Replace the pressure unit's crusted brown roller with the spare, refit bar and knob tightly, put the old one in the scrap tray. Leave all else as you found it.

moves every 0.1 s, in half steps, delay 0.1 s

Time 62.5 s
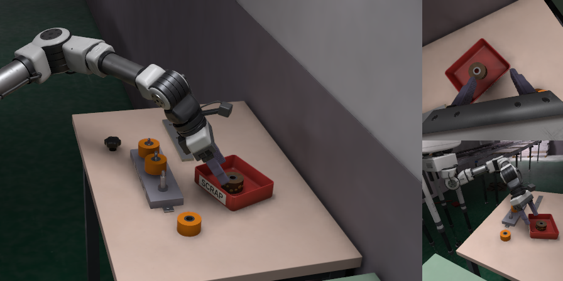C528 R516696585553585504508500400074e416650641

R441500405501518502500
R446502412499516503500
R453506422498514501500
R468516448498510501500
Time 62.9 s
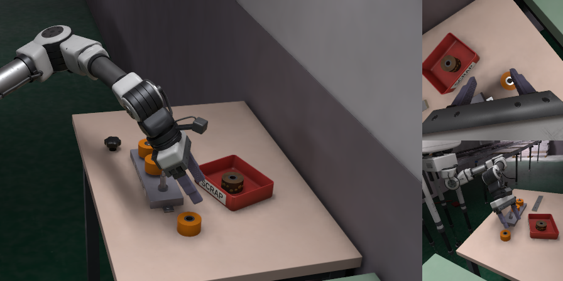C528 R503696565552586498495501400074e418648638

R483524475
R494520492
hold
hold
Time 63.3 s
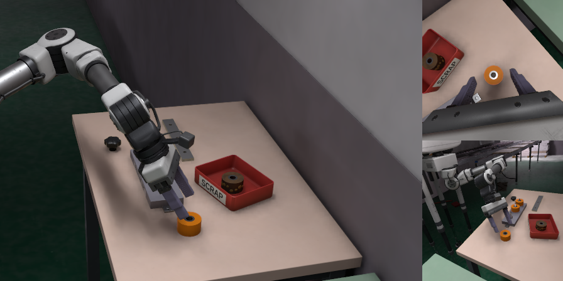C528 R499700558551586495491500400074e420649637

hold
hold
R509516501
R515532500502500499490
R514542498
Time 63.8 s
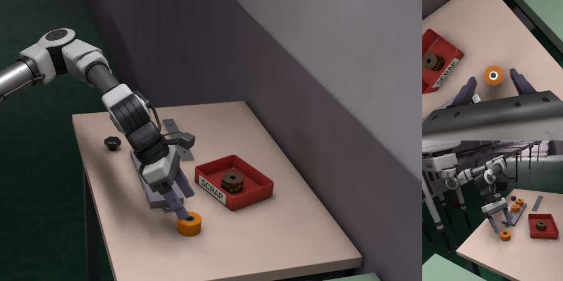C528 R499701558551586495491500400074e421650637

R509542501500500500500
R504540500
R502532499
R500520500
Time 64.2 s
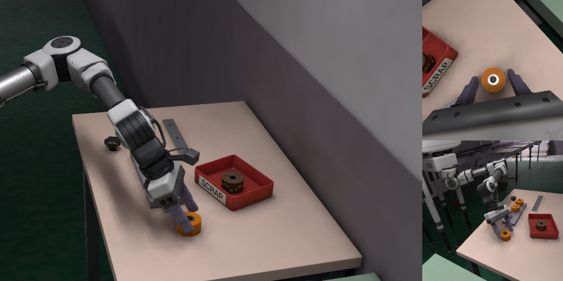C528 R502709558551586495491500400064e423654636

R500506500
hold
R500500500500500500460
R500500500500500500460
R500500500500500500460
hold
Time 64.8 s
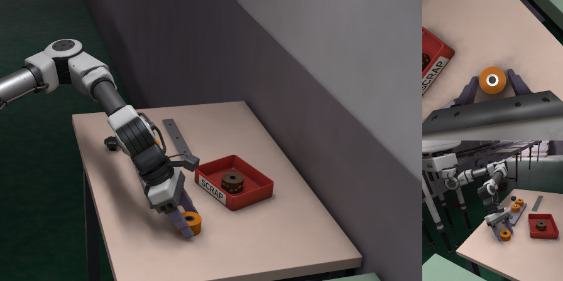C528 R502712558551586495491500400064e423655636

R500500500500500500460
R500500500500500500460
R500500500500500500490
R500500500500500500490
R500500500500500500490
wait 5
R500484500
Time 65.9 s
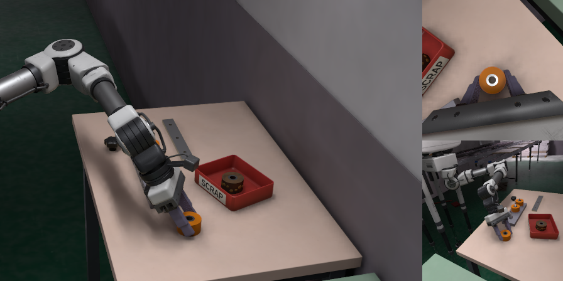C528 R502712558551586495491500400050e423655636

R500464500
R499438503
R494422507
R488414522500498500500
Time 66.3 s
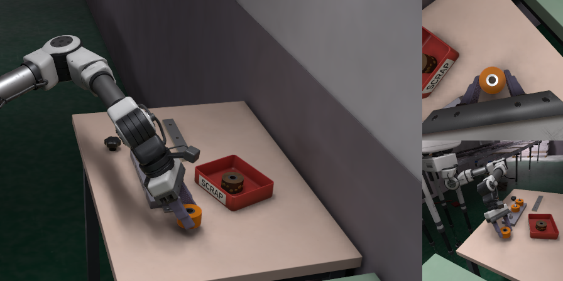C528 R501705558551586495491500400050e422652636

R477420544500494500500
R466442564500486500500
R458466580500478500500
R454486588500478500500
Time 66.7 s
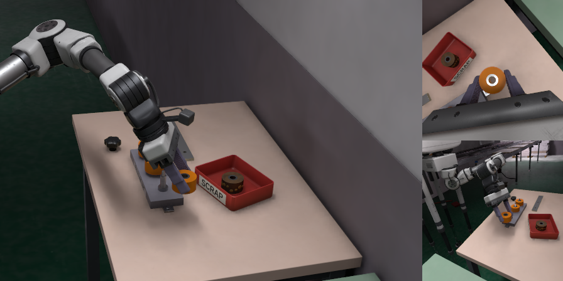C528 R497689566552586498496500400050e414644641

R456498587501480502500
R463508572500484500500
R471518555500486500500
R483526531
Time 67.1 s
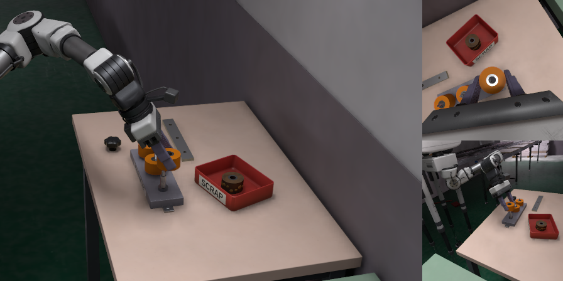C528 R489688582551586505509500400050e399644649

R494528511
R501520502
hold
hold
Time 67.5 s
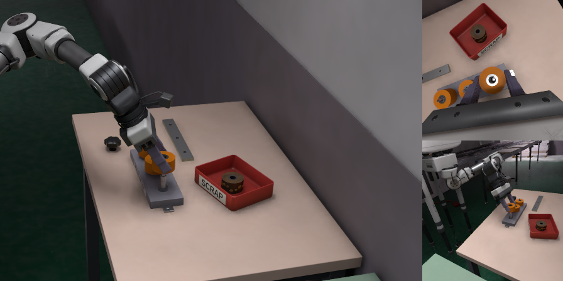C528 R485693588551586507514500401050e395646651

hold
hold
R499508498
R497516499
R499520498
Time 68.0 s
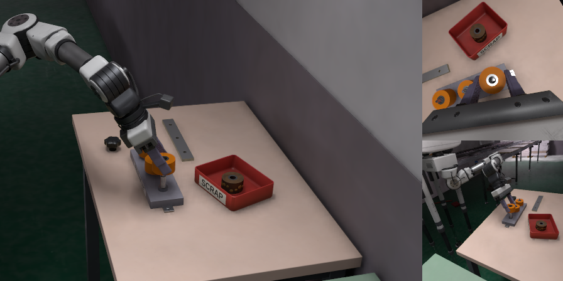C528 R485695588551586507514500401050e396646651

R500518500
R500516500
R498514501
R500510500
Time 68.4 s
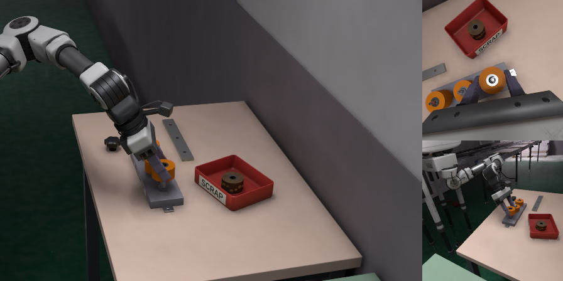C528 R485698588551586507514500401050e396648652

hold
hold
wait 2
R500512500
R500526500
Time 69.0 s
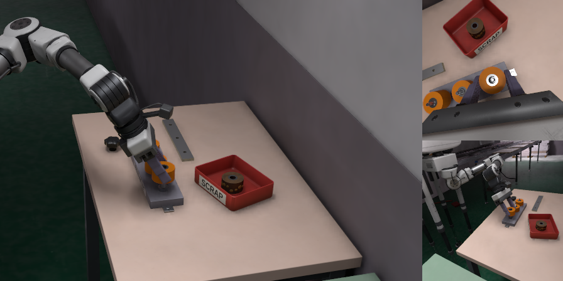C528 R485699588551586507514500401050e396649652

R500530500
R499522498
R497512499
hold
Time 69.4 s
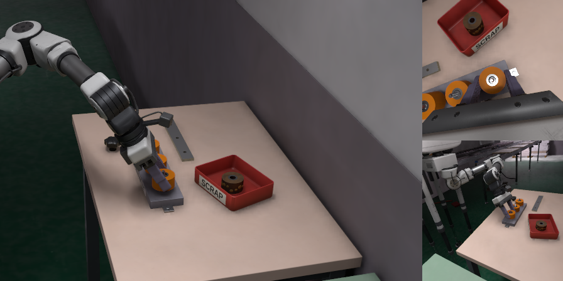C528 R485705588551586507514500401050e397651652

R500502500
hold
hold
R500502500500500500510
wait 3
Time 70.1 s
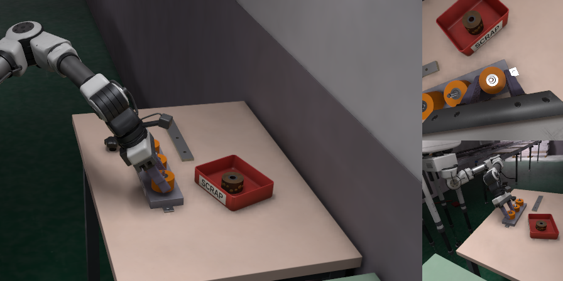C528 R485705588551586507514500401056e397651652

hold
hold
R500482500
R501460502
R501434508
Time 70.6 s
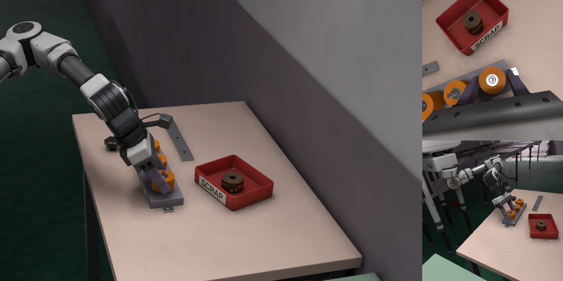C528 R485704588551586507514500401060e397651652

R501422519498496501488
R501438539487476505500
R501466560475456513500
R504488576468444516500
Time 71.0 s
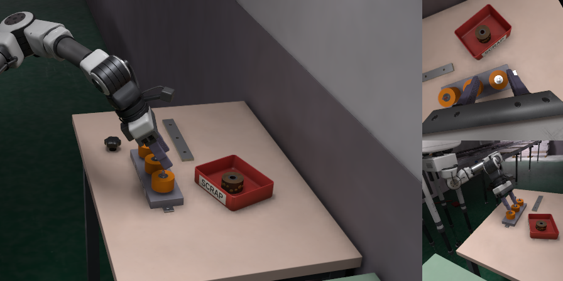C528 R485690592549587508521497402060e393645652

R504500589468438517500
R504502594471436519500
R504502594473436518500
R503504592475436517500
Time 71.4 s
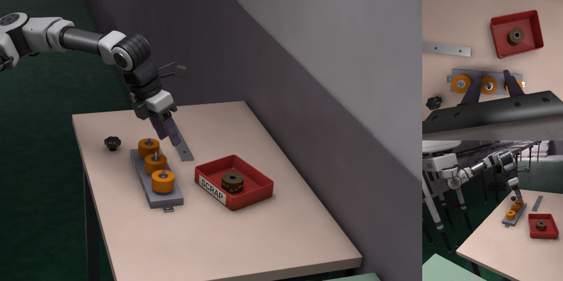C528 R486689610535594505562481423048e390647654

R503504592479434517500
R503502592482434520500
R503500592484432520500
R503502592486432519500
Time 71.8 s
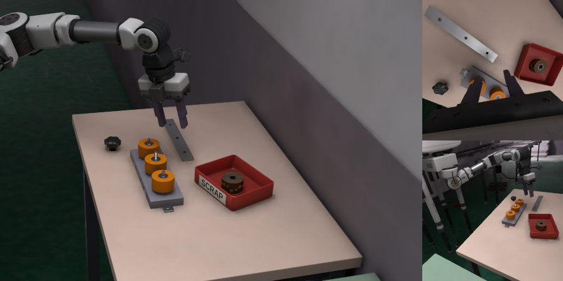C528 R487689630520598503592482465048e390647653

R504506587491434519500
R503514575493436520500
R502524558496442517500
R502540542498466510500
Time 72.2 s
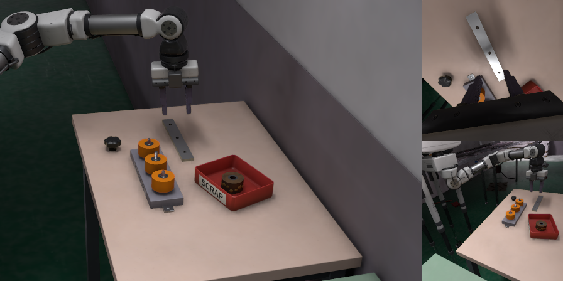C528 R487690648505600501599495515048e396645651

R502552532500488504500
R501552519
R500542506e497528508
R500524500
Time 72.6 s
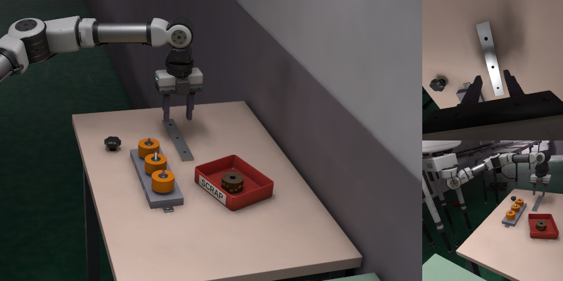C528 R488700655499600500595501530048e398650651

R501508502
hold
hold
hold
R500512500
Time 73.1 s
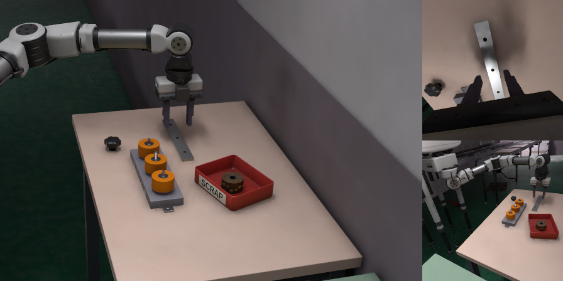C528 R488703655500600500595500530048e398652652

R500526500500500500496
R500538500
R501538502
R501534502
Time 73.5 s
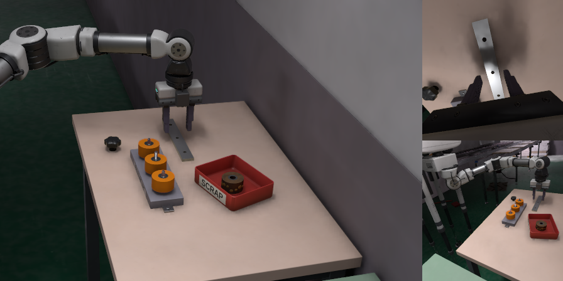C528 R488708655500600500595500530048e398654652

R500526500
R500514500
R500504500
hold
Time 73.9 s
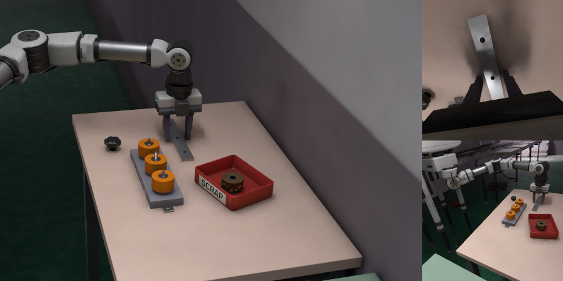C528 R488713655500600500595500530044e398657653

R500500500500500500460
R500500500500500500460
R500500500500500500460
hold
R500500500500500500470
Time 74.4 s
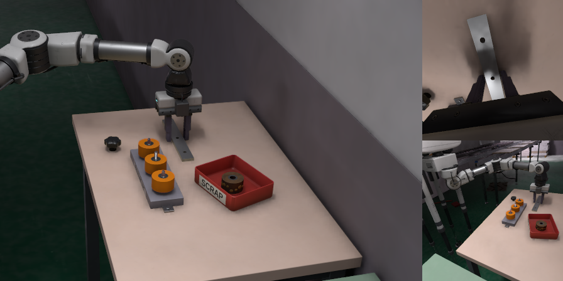C528 R488713655500600500595500530030e398657653

hold
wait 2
R500482500
R500460500
R500430496
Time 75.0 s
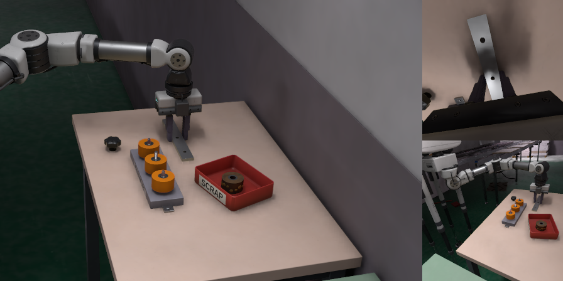C528 R488712655500600500595500530030e398656653

R497412488
R493408466
R487418443
R482442419500502500500
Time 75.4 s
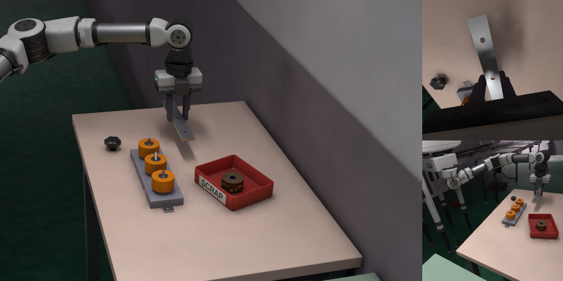C528 R487696652500600500595500530030e398648651

R480468404
R479488396
R479496392
R479500392
